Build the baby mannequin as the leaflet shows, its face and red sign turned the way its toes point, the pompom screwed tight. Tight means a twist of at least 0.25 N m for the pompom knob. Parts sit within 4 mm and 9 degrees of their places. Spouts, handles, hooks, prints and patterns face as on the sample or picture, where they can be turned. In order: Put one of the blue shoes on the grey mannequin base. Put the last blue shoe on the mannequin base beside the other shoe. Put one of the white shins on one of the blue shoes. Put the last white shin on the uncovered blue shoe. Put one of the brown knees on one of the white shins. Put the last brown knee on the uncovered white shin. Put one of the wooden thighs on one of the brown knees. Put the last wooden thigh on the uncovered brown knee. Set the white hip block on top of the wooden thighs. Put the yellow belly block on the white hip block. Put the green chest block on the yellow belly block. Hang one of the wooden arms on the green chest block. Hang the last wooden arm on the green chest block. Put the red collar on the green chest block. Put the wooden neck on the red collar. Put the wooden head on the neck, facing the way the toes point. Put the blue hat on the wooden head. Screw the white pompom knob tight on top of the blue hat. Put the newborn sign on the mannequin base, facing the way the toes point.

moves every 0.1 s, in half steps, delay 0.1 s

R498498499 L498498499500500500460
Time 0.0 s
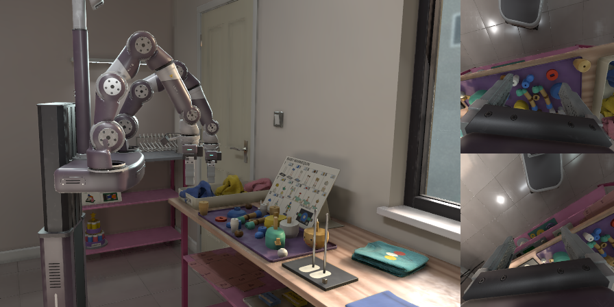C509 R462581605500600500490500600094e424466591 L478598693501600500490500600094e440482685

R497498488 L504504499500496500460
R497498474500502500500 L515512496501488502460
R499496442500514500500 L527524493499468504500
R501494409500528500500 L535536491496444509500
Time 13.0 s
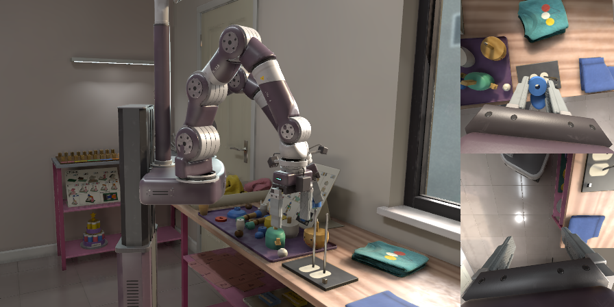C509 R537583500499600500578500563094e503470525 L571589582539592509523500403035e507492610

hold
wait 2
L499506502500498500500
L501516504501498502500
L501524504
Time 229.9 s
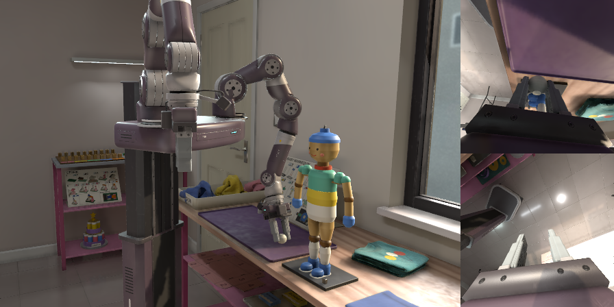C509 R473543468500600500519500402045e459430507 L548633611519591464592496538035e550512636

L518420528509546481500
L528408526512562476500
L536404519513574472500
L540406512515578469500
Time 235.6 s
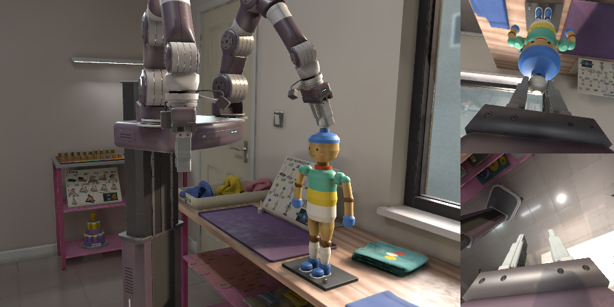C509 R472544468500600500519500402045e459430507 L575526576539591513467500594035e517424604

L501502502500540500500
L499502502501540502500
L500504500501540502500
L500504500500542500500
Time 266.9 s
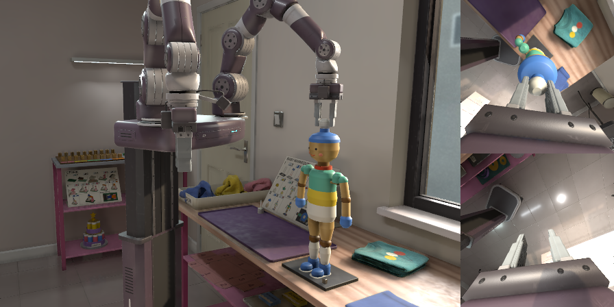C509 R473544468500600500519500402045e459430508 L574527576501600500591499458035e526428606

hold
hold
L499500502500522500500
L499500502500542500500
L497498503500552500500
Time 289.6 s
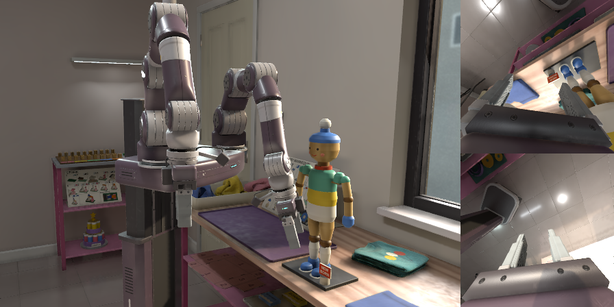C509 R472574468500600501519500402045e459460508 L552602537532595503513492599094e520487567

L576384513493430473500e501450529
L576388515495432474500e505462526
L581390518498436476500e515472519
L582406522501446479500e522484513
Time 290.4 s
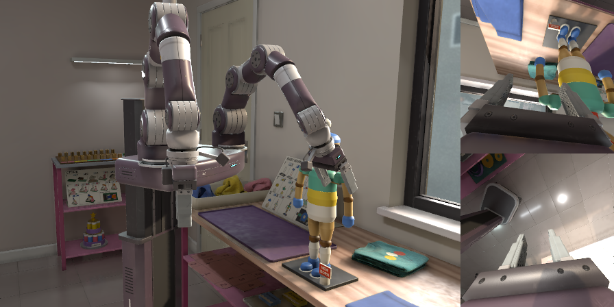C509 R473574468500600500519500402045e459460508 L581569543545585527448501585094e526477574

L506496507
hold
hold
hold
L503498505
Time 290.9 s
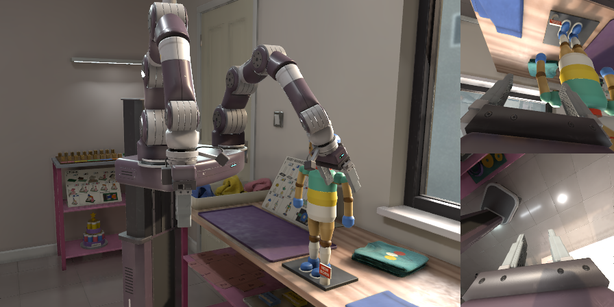C509 R472574468500600500519500402045e459460508 L582568544545585527448501585094e527477574

L508496508
L508496508
L506498509
L506498507
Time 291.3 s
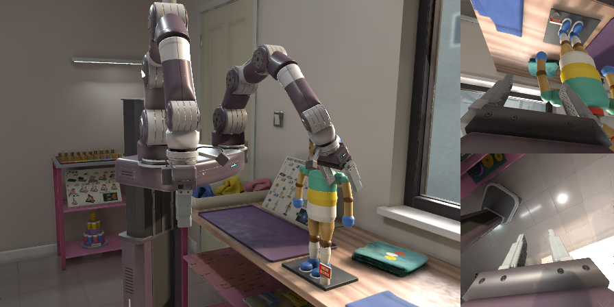C509 R472574468500600500519500402045e459460508 L583568545545585527448501585094e527477575

L506498507
hold
hold
hold
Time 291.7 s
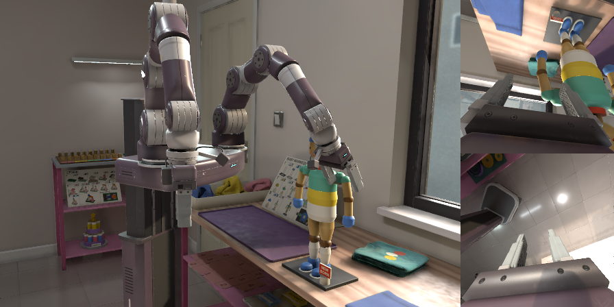C509 R472574468500600500519500402045e459460508 L584568545545585527448501585094e528477575

L502498506
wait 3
L501500504
hold
L502498506
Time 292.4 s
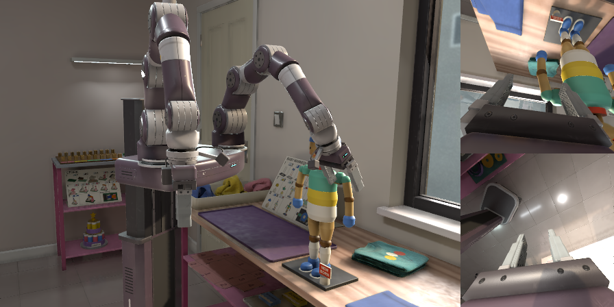C509 R472574468500600500519500402045e459460508 L584568546545585527448501585094e528477575

hold
L501498504
hold
L496498501
L484498494
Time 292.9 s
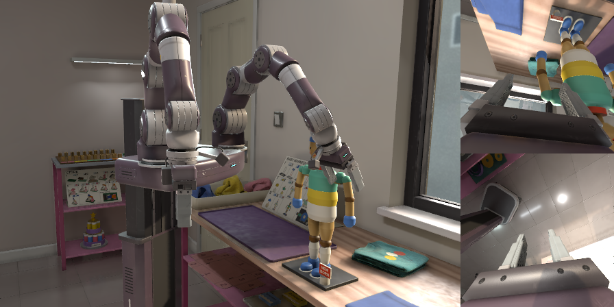C509 R472574468500600500519500402045e459460508 L585568546545585527448501585094e528477575

L462500483
L426502470500508500500
L391506465498518501500
L367512473498534501500
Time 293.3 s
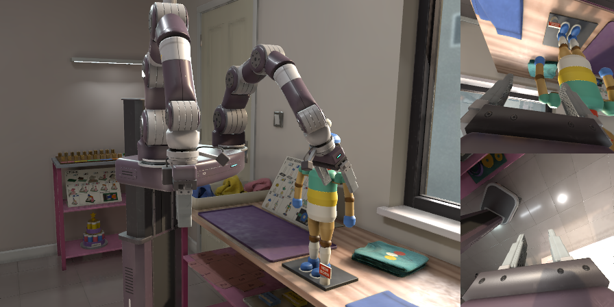C509 R473574468500600500519500402045e459460508 L574569541547585525451501587094e520475573

L360518485500542500500
L368520493501542502500
L387516497501534502500
L419510499501520502500
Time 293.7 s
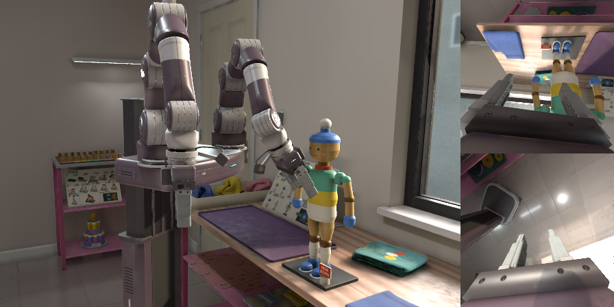C509 R472574468500600500519500402045e459460508 L547572537552585511477501597094e505472575

L450506499501510502500
L477502500
L492500500
hold
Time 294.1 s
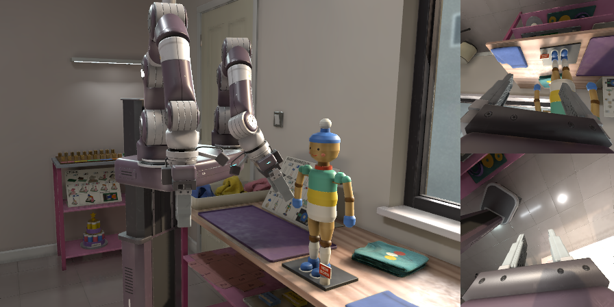C509 R472574468500600500519500402045e459460508 L537573536553585508484501599094e502472575

hold
hold
hold
hold
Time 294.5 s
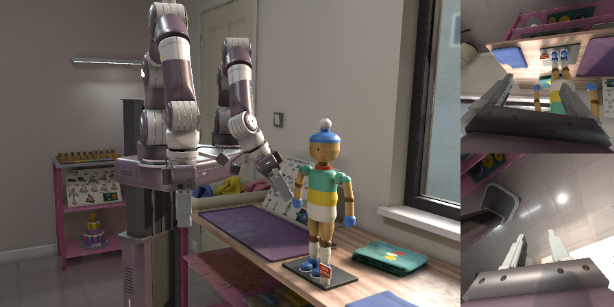C509 R472574468500600500519500402045e459460508 L537573536552585508484501599094e502472575

hold
hold
hold
hold
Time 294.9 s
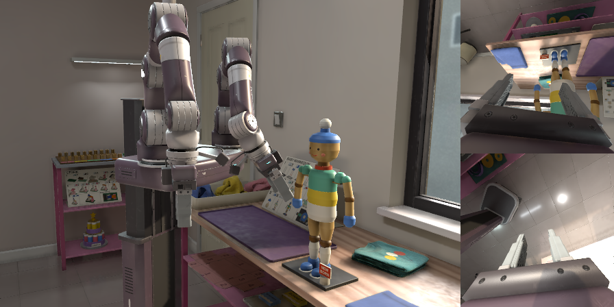C509 R472574468500600500519500402045e459460508 L537573536552585508484501599094e502472575

done
